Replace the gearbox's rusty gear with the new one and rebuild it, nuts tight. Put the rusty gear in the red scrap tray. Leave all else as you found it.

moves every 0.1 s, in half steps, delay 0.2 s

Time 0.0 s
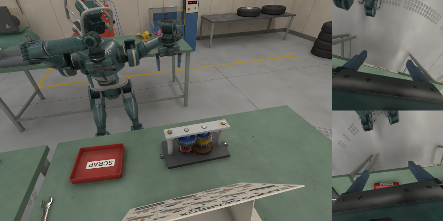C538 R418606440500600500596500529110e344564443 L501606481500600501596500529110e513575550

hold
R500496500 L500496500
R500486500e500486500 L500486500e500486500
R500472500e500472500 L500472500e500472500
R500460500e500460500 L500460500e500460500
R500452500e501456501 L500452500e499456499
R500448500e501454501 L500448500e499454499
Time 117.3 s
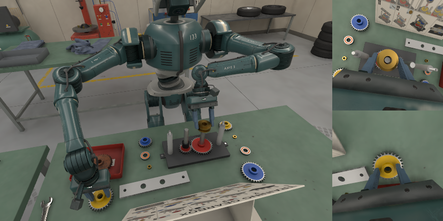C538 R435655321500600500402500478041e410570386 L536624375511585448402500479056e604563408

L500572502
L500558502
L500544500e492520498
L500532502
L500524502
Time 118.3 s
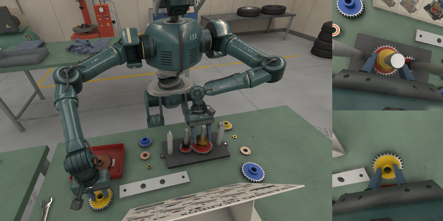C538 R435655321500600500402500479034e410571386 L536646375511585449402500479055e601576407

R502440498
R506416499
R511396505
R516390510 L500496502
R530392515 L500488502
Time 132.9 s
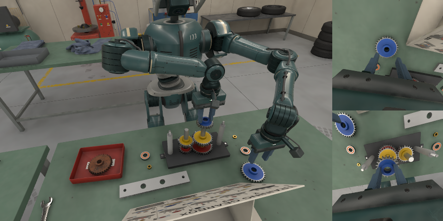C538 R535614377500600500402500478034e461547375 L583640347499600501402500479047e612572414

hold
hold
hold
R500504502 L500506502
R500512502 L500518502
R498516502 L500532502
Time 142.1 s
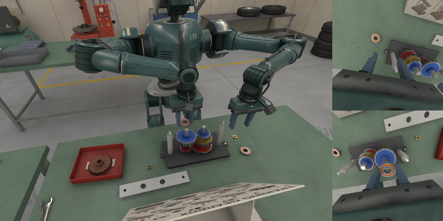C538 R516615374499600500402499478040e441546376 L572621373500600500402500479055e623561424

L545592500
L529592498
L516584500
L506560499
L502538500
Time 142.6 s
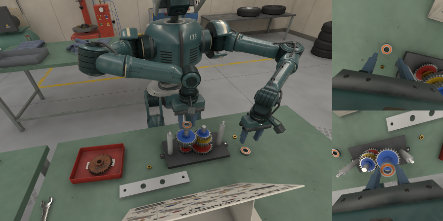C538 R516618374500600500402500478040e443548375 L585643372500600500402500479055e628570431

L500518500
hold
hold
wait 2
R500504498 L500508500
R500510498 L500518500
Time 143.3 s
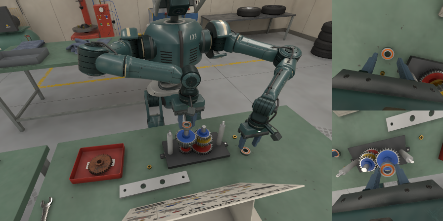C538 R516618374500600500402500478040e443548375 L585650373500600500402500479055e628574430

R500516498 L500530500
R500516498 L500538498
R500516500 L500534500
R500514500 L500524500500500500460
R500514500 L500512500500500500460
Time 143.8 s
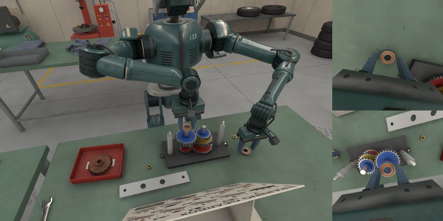C538 R516621373500600500402500478040e443549375 L585657372500600500402500479055e627577430

R500512500 L500506500500500500460
L500500500500500500460
L500500500500500500490
L500500500500500500490
L500500500500500500490
hold
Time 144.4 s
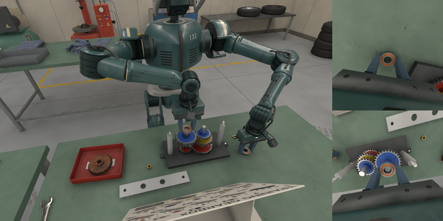C538 R516623373500600500402500478040e444550375 L585659373500600500402500479040e626578429

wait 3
R500510500500500500510
R500510500500500500509
hold
hold
R500492500
R500484500
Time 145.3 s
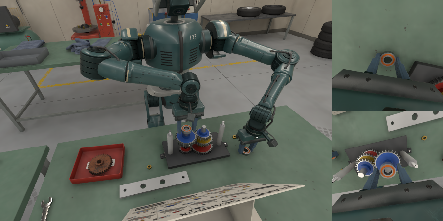C538 R516624373500600500402500478049e444551374 L585659373500600500402500479040e626578429

R500476500
R500474500
R500478498
hold
hold
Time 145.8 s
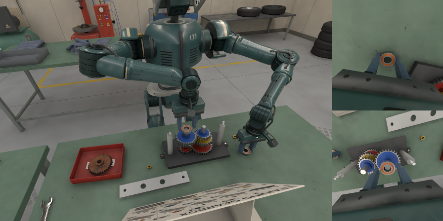C538 R516620373500600500402500478049e443549375 L585659373500600500402500479040e626578429

hold
R500500500500500500475
hold
hold
hold
hold
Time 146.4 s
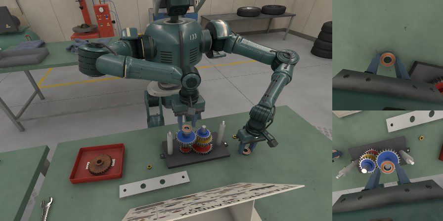C538 R516619373500600500402500478039e443548375 L585659373500600500402500479040e626578429

hold
R500504500
R500512500
R500518502
R500522502
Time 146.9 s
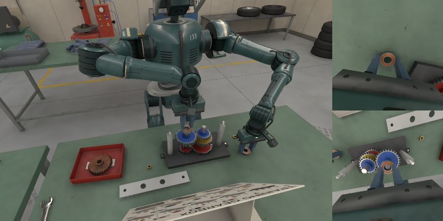C538 R516619373500600500402500478024e443548375 L585659373500600500402500479040e626578429

R500524500e502504498
R498532500
R498536500
R500536500
R500534500 L500500498
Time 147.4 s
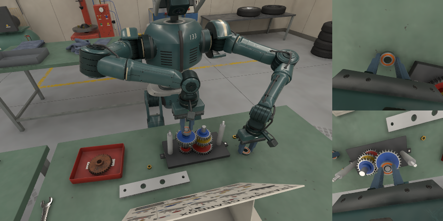C538 R516623373500600499402500478024e444549375 L585659373500600500402500479040e626578429

R500532500
R498532500
hold
hold
hold
hold
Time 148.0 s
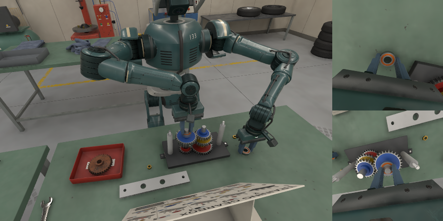C538 R516626373500600499402500478024e444551374 L585659373500600500402500479040e626578429

R500518500 L500488498
R498502500 L500470498e504482501
R497468497500490500500 L500442498e507468504
R490436488500478500540 L498418500e509462506
R467438462500460500540 L489400502e507454504
R445466435500446500540 L479396503
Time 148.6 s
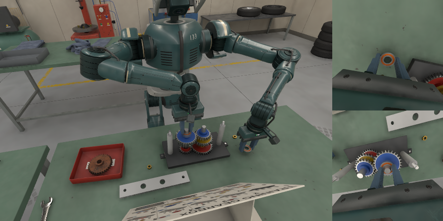C538 R516624373500600500403500476024e443550375 L585653372500600500402500479040e627575430

R430488419500442500533 L465398502
R427500414500440500500 L450402503
R428516417500436500500 L433414508
R430530419500432500500 L418430509
R434548426500428500500 L406446510502500500500e454466451
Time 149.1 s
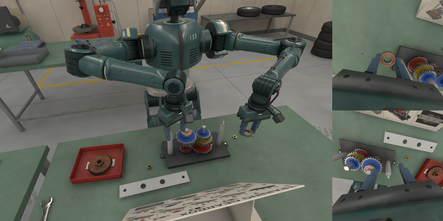C538 R503615357500600500423500436065e431550377 L578627373500600500402500479040e627564429

R443566434500426500500 L397462510
R456582447500424500500 L393476511
R466594460498426500500e501540496 L393490511
R477596474498434500500 L402506509
R487588487498446500500 L418518509
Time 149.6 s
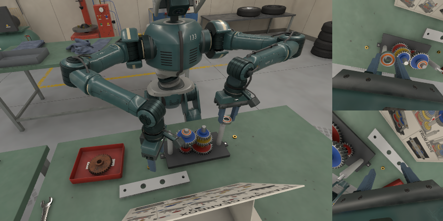C538 R487629338500600501477501403071e425560378 L553613375500600500402500478040e615557417

R495566495500462500500 L452528506
R500544498500476500500 L479530502
R502518498498488500500 L498518500
hold
L500500500
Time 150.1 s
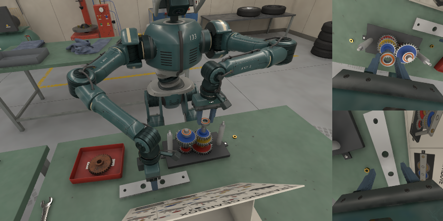C538 R483649335500600501520501402071e427569377 L536618377500600500402500478040e604559408

R500500500
L500500500
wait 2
R500502502
hold
R500502500
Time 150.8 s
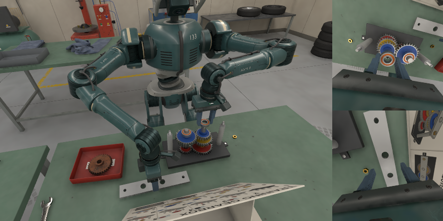C538 R483649334500600500522500402071e427569377 L536619377500600500402500478040e604560408

hold
hold
R502508500 L500506500
R502518500 L500512500
R500532500 L500516500
R500538500 L500514500
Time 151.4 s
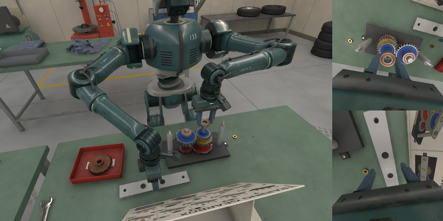C538 R484650335501600500522500402071e427570377 L536619377500600500402500478040e604560408

R500534500 L500514502
R500524500500500502460 L500516502
R500512500500500500460 L500514500
R500506500500500500460 L500512500
R500502500500502500460
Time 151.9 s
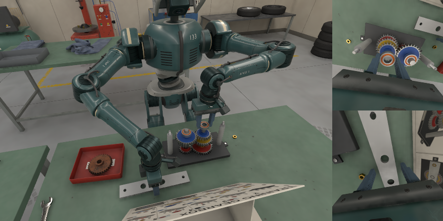C538 R484658334500600500521500402070e429574377 L536623377500600500402500479040e604562408

R500500500500500500460
R500500500500500500490
R500500498500500500490
R500500498500500500490
hold
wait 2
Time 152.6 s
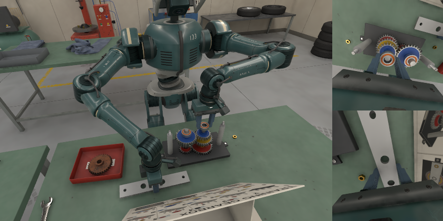C538 R484659335500600500521500402048e429574377 L536623377500600499402500478040e604562408

hold
L500512500502500500510
L500512500502500500509
hold
L500500500
L500492500e498488500
L502482500
L500476500
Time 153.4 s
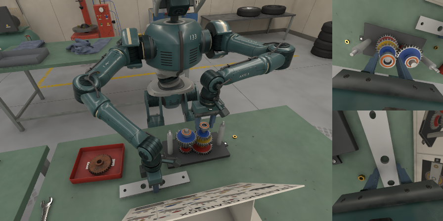C538 R484659334500600500521500402048e429574377 L536625377500600500402500479049e604562408

L500474500
L500480500
L500488500
hold
hold
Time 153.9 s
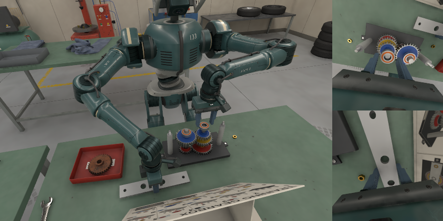C538 R484659334500600500521500402048e429574377 L536619377500600500402500478049e604559408

L500502500500500500476
hold
hold
hold
hold
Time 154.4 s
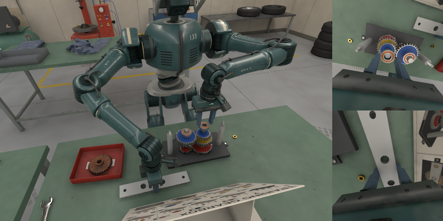C538 R484659334500600500521500402048e429574377 L536619377500600500402500478037e604559408

hold
L500504500
L500510500
L500518500
L500522500
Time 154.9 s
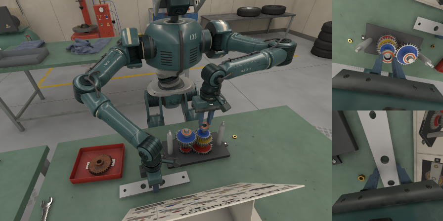C538 R484659334500600500521500402048e429574377 L536620377500600500402500478025e604560408

L500524500
L500534500
L500544500
L500548500
L500548500
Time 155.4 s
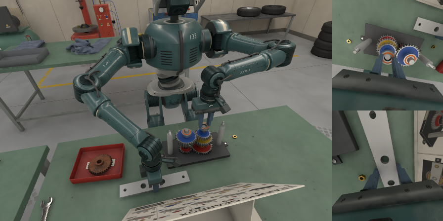C538 R484659335500600500521500402048e429574377 L536622377500600499402499478025e604561408

L500546500
L500542500
hold
hold
hold
R500488498 L500520500
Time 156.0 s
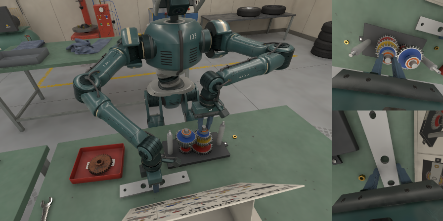C538 R484659335500600499521499402048e429574377 L536626377500600500402500478025e604564408

R500470498 L502502500502498500500
R502440498 L503470503500486500500e507476506
R505414503 L513438505500472500505
R510394510 L545438518500450500500
R516392520e491442504 L579464532500432500500
R528398533502502500500 L602488539502422500500
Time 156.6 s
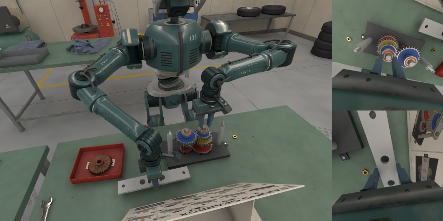C538 R484648335500600500521500402048e426569377 L537620377500600500405500469028e605559409

R537404545 L606500540502422500500e583494578
R547418555 L602514539502420500500
R555432565 L596530538502414498500
R561454575500500500500 L587552534502410498500
R566466582 L574566529502406498500
